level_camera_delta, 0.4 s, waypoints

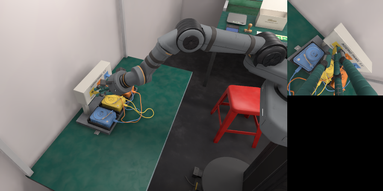R -227 698 698, -73 62 30, -57 -79 24, 19. Camera 880, 0 72 69, 100 1 0

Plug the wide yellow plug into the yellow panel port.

R491500505500500500481
